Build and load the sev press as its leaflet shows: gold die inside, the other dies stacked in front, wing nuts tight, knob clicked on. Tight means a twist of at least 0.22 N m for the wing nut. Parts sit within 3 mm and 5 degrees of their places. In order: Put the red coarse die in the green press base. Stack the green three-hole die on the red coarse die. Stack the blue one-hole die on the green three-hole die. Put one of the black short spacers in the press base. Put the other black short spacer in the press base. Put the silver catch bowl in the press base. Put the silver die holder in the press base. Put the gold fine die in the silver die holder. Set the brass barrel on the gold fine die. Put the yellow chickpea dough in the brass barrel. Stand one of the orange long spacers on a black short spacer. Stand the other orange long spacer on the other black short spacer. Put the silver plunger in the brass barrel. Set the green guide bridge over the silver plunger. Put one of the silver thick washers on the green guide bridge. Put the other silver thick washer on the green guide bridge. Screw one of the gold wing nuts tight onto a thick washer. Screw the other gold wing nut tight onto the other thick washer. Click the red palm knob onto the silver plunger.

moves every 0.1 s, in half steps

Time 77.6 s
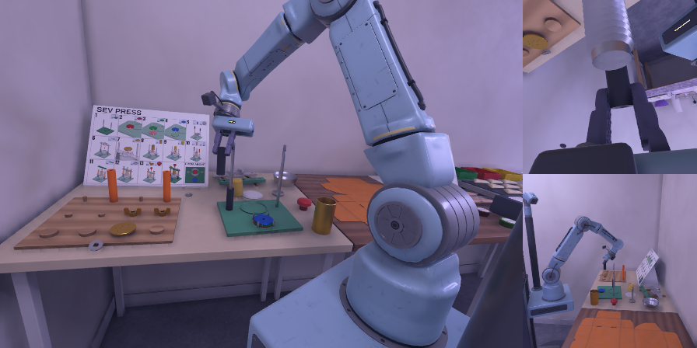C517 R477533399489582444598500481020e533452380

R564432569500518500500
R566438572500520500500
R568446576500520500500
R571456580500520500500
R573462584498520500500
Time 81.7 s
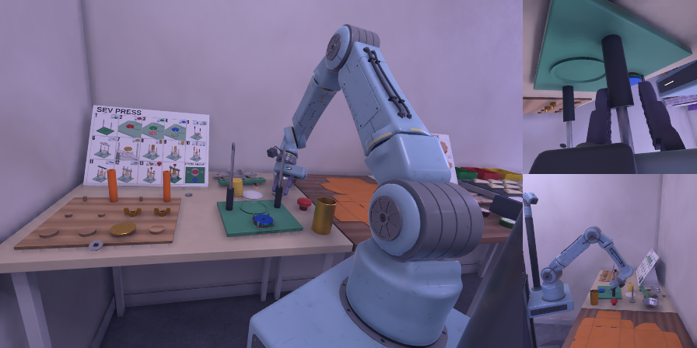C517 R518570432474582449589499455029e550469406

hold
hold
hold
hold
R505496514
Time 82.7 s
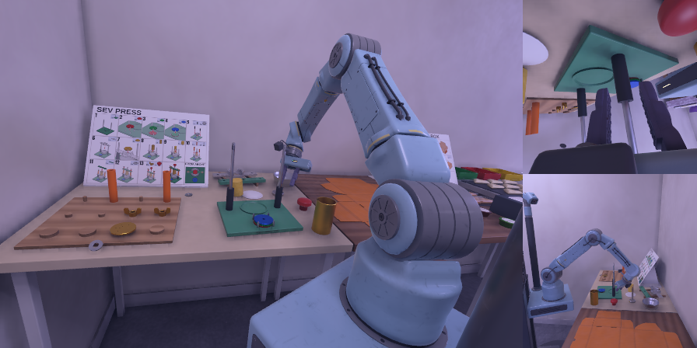C517 R526567447475584452588499452028e553472409

R549492589527526480500
R552500605537538474500
R544510614543546474500
R533518618547548477500
R518518609545546483500
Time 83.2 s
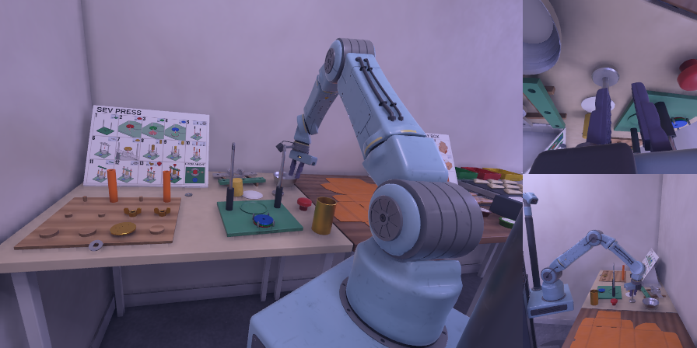C517 R537568476484598493564505423021e551473410

R509514594541542488500
R504510570534532492500
R499508548526524495500
R499506524514512497500
R498504508506504500500
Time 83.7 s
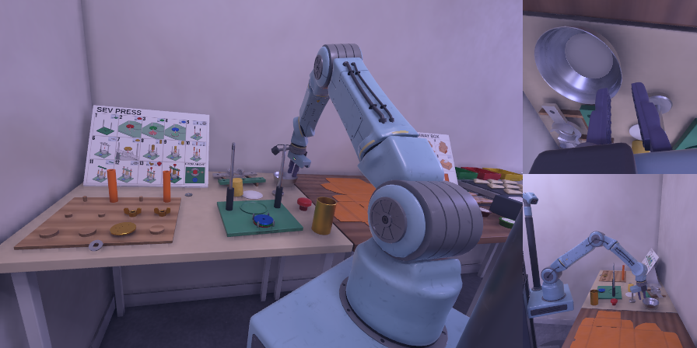C517 R537570490490598518547521414021e545476411

hold
hold
hold
hold
R506514498
R512526495
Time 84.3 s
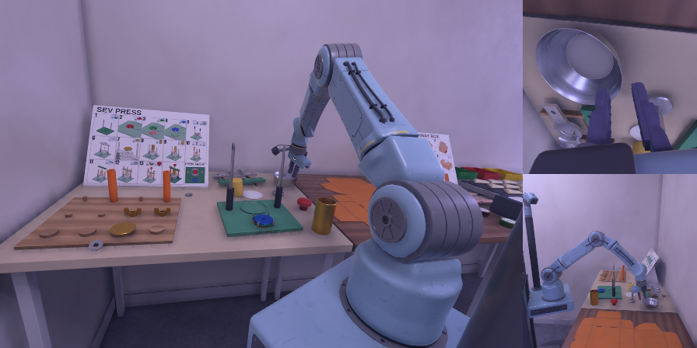C517 R538571489490598519547521414021e545477412

R512532497
R504528502
R500526504
R498524504
R500514500
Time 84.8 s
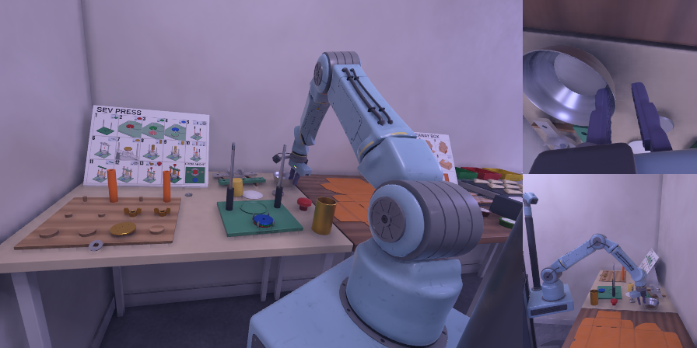C517 R539579490490598519547521414021e546480415

R502506496
R502500496
hold
R500500500500500500479
hold
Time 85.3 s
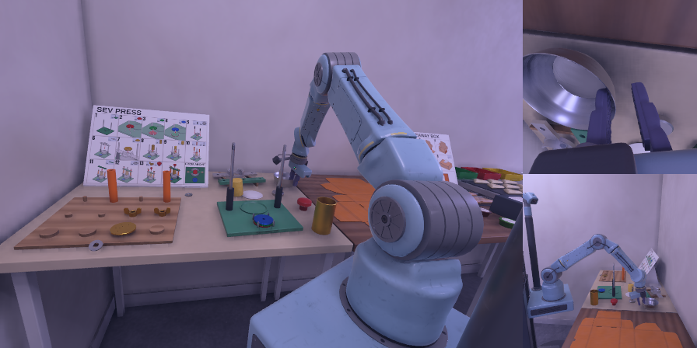C517 R539580489490598519547522414020e546480415

hold
hold
hold
hold
hold
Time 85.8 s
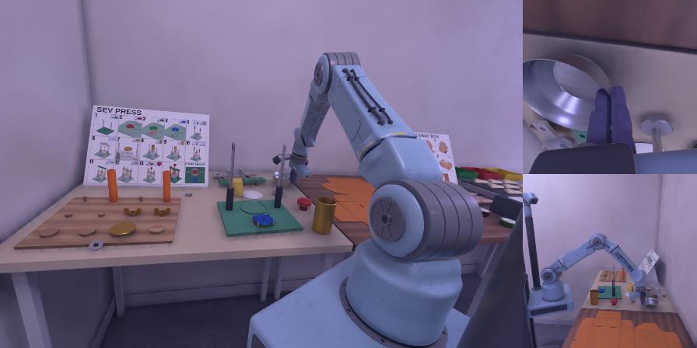C517 R539580489490598519547522414002e546480415

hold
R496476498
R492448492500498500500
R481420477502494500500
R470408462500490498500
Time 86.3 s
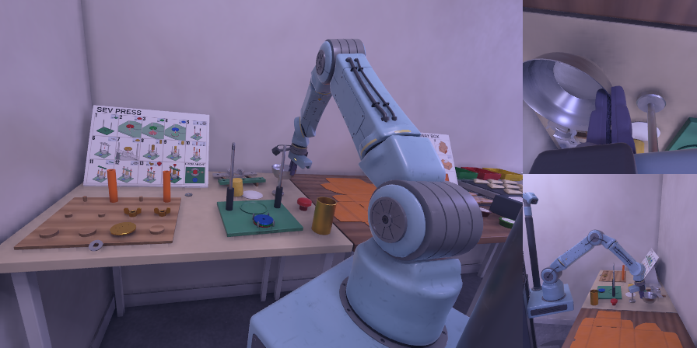C517 R536567486489598519549522416002e545474410

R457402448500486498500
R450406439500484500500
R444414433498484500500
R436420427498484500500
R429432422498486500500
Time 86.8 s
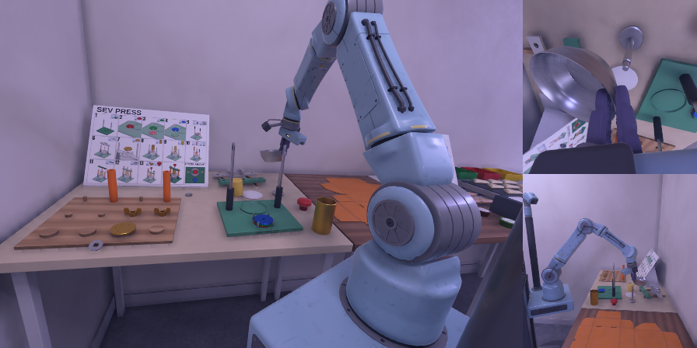C517 R522544468487598517561521423008e542457391

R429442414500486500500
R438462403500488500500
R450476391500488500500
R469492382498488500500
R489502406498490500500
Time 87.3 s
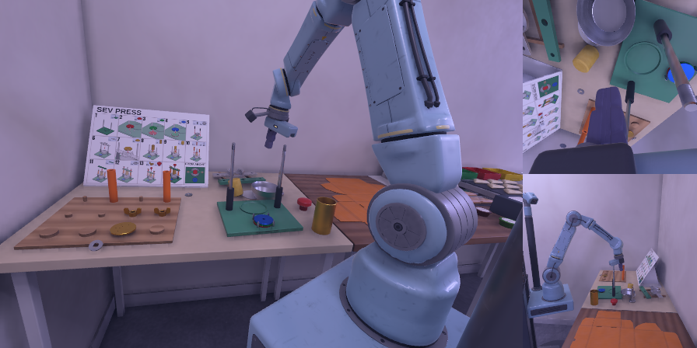C517 R509537440486598515569521431000e541445369

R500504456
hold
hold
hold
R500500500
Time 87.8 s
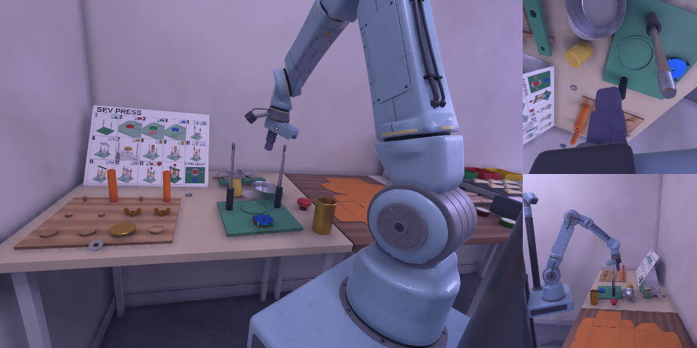C517 R509537437485598515570521431000e543443366

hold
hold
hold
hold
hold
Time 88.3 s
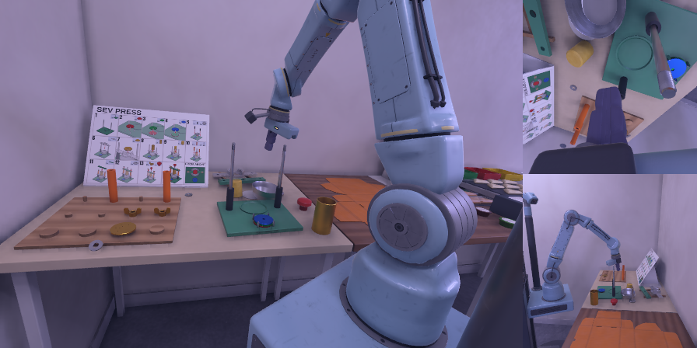C517 R509537437485598515570521431000e543443366

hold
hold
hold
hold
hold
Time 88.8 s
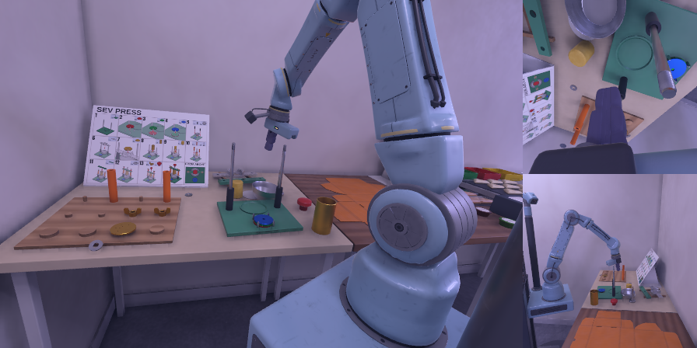C517 R509537437485598515570521431000e543443366

hold
hold
hold
R491502517496494494521
R480506533491488488500
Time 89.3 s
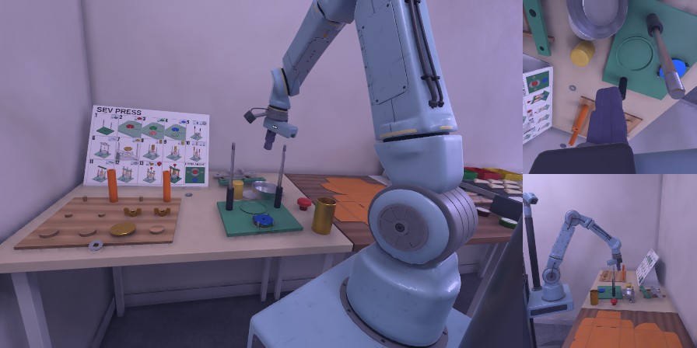C517 R508537438487598513571519432000e541444367

R469526550487484485500
R465548556483482483500
R465572558483482481500
R471586552483484483500
R478588541487486489500
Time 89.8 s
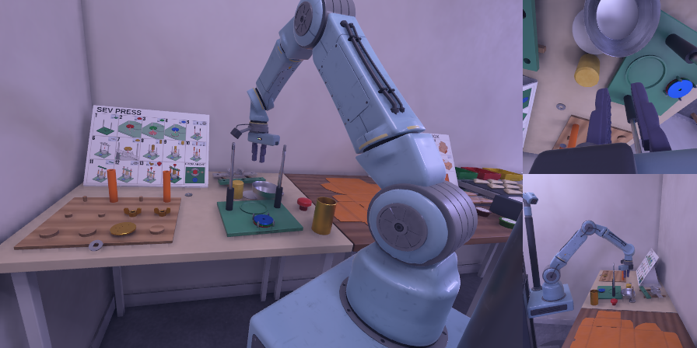C517 R499554453503600496583495444021e527460388

R486586537490488493500
R491566527494492494500
R497548520496496496500
R499526510
hold
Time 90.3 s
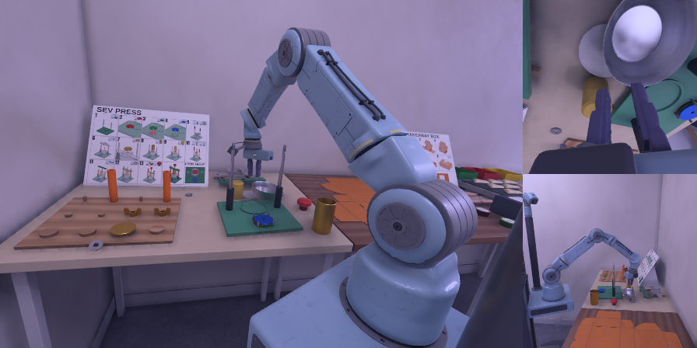C517 R497567459507599492585490449021e521474399

hold
hold
R507514516
R512528529
R511534525
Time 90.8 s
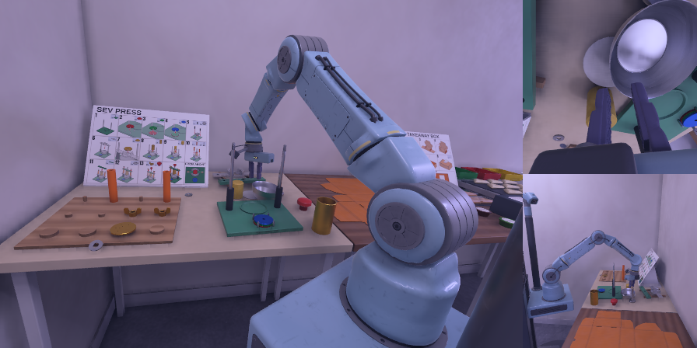C517 R499571463507599492585490449021e521477402

R509532512
R506530504
R504528500
R502516496
R504506496
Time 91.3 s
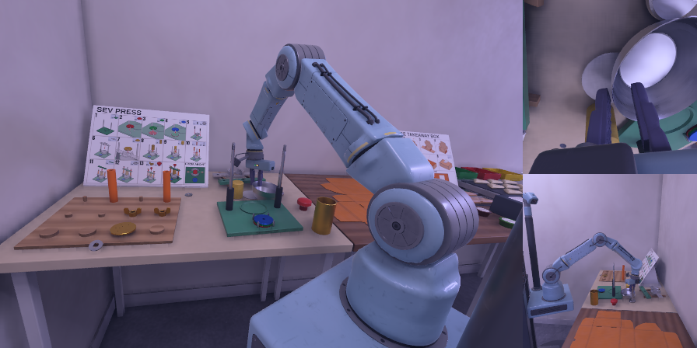C517 R500578463507599492585490449021e521480405

hold
hold
R500498500500500500479
hold
hold
hold
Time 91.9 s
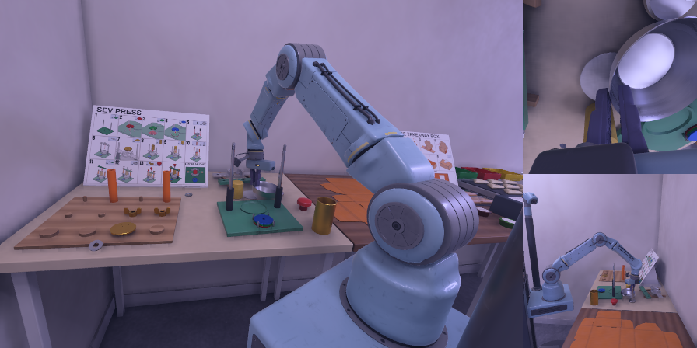C517 R501577463507599492585490449003e521480405

hold
hold
hold
hold
R500484500
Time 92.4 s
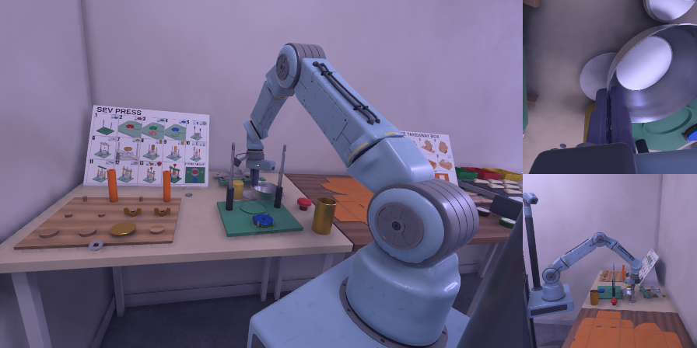C517 R501577463507599492585490449002e521480405

R498468496
R491456486
R484456473498504498500
R473456455498508494500
R464460438498510492500
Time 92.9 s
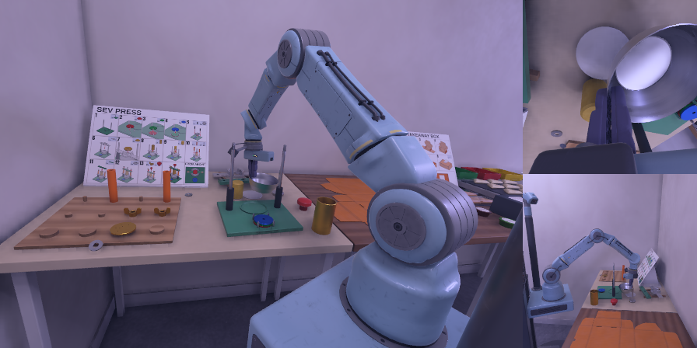C517 R497567457508599491583488446002e520473398

R462476432497514490500
R472496433495516488500
R486516435495514490500
R501526438498512492500
R511530451500508494500
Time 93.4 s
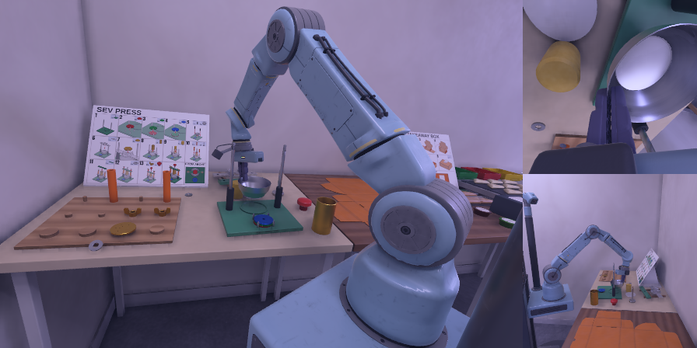C517 R491566441514598488576481437002e514468388

R512530465498506494500
R507518482
R504506494
hold
hold
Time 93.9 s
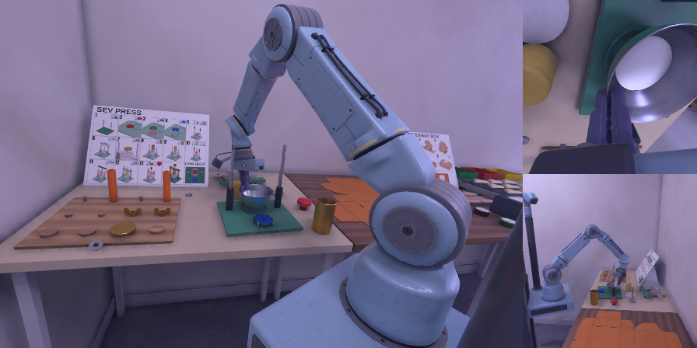C517 R493571435517598486573478435002e512468386

R500512502498500502500
R500524502
R500526500498500502500
R500520498
R502512500
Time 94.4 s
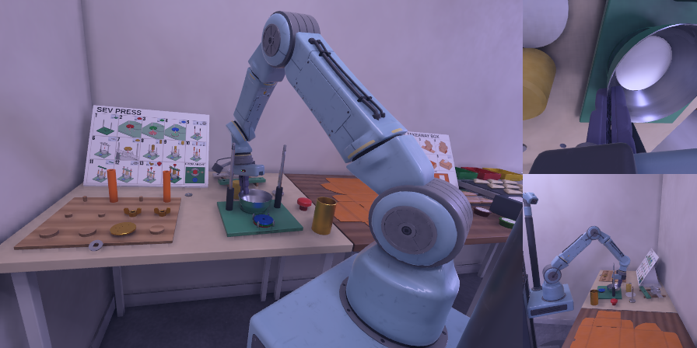C517 R493576435515598485573479435002e512471389

hold
R500504500
hold
R500500500
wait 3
R500500500500500500510
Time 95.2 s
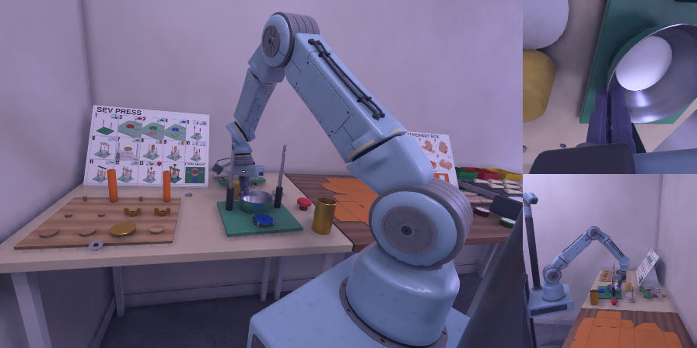C517 R493576435515598485573479435002e512471389

R500500500500500500506
hold
hold
hold
hold
R496492504
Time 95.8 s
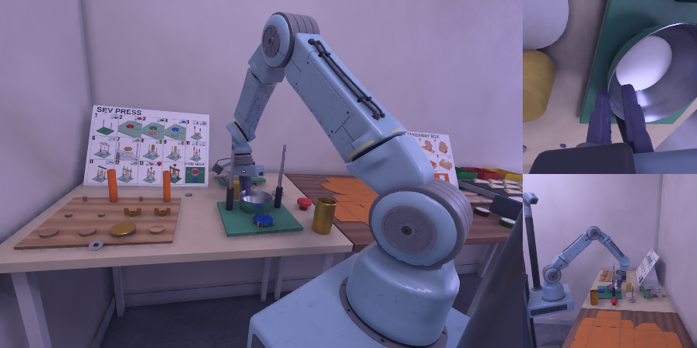C517 R493576435515598485573479435012e512471389

R492480506
R490466509500502500500
R491456513502506500500
R487452527506518502500
R482456543510532503507
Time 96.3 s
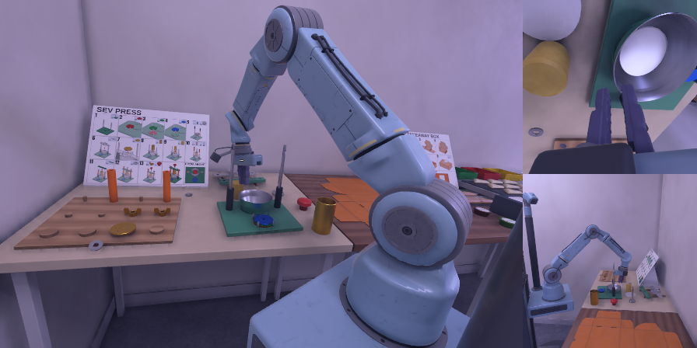C517 R491568438515598486570479432012e513468387

R480470563516548505500
R479480583518562507500
R480492601519568511500
R480504609517570513500
R480514613515570513500
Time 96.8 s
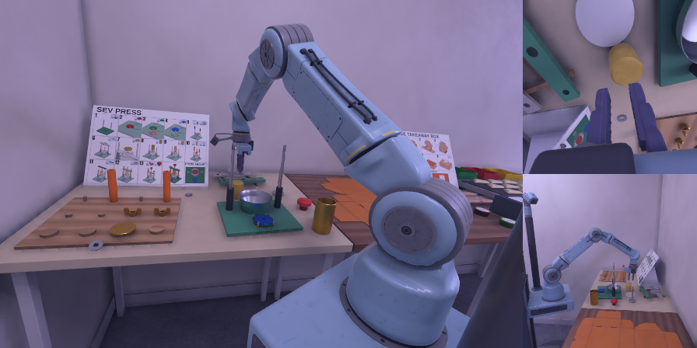C517 R486562458503600496528495404019e510476394

R478518615515570515500
R478518607513570519500
R478514599511570521500
R481512587507566522500
R484512575505560522500
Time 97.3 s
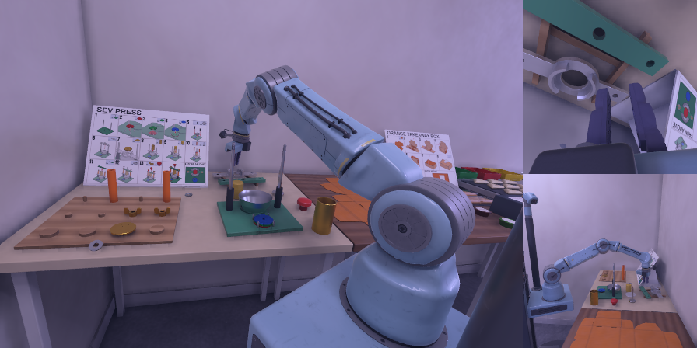C517 R479566488487599510458504410019e509496408

R487508557505546518500
R492506539503532512500
R495502520502518508500
R499502510502508504500
hold
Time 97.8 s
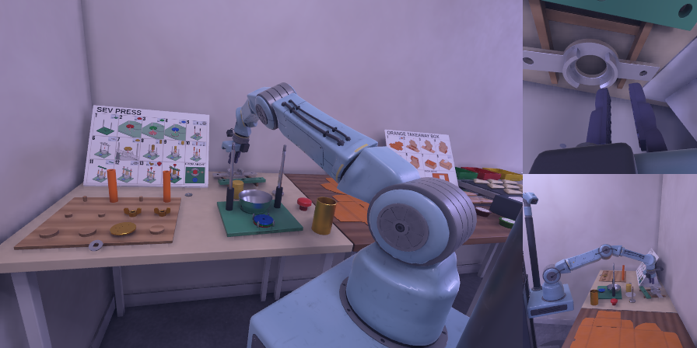C517 R477567498481597517435500424019e511504412

hold
hold
hold
R492522506
R485544513
R487552513
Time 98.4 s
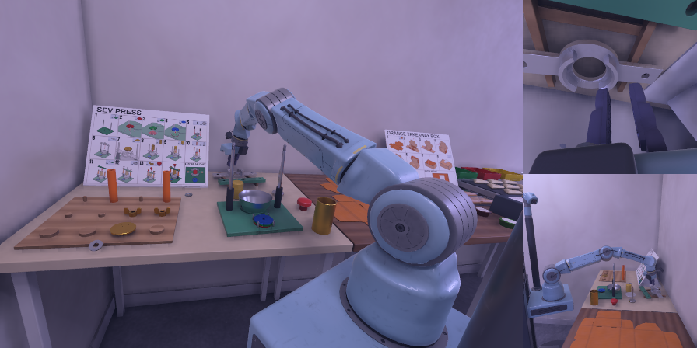C517 R475572499481597517435500424019e511509414

R492542508
R496534504
R498532500
R498516498502500500500
R496506496
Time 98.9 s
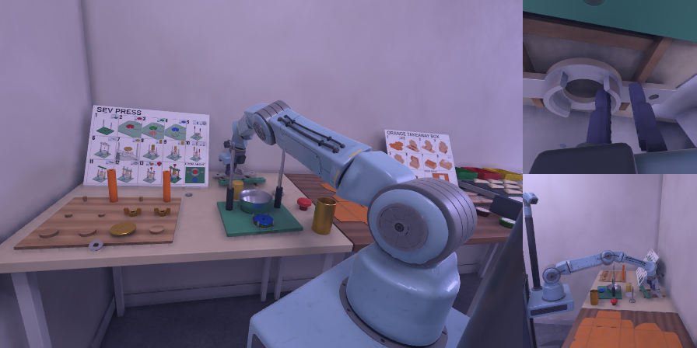C517 R474580500480597517435500424019e510515415

hold
hold
R500500500500500500481
hold
hold
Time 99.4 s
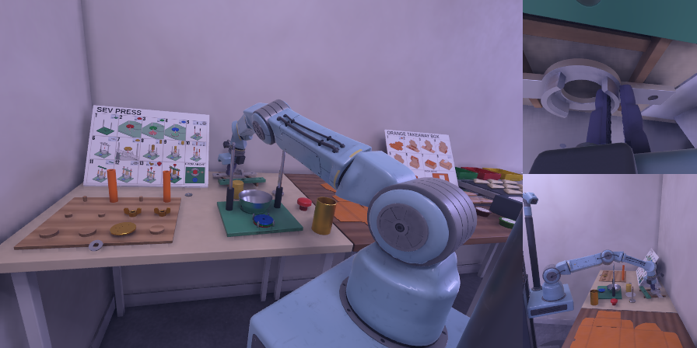C517 R474581500481596518435501424010e510514415

hold
hold
hold
hold
hold
R502474496
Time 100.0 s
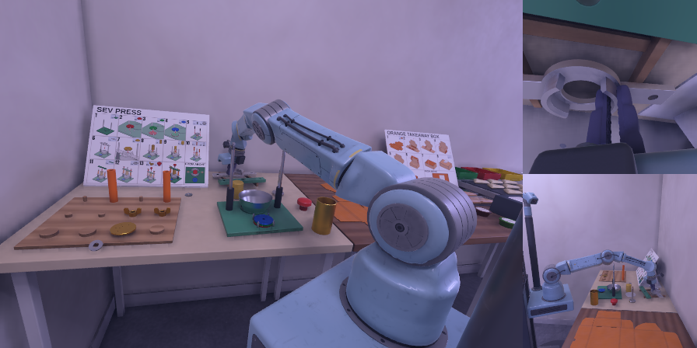C517 R473580500481596518435501424007e510514415

R503446490
R510420471500502500500
R517414453500506500500
R520418435500506500500
R524430423500506498500
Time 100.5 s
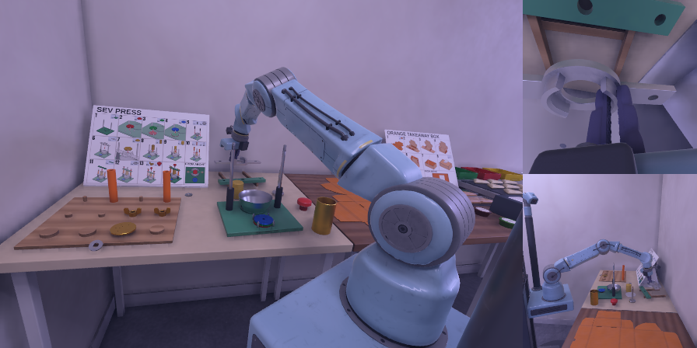C517 R476564492480596519433501426007e508493405

R527438412
R530436400500504498500
R532436396
R530434394500502500500
R530434396500502500500
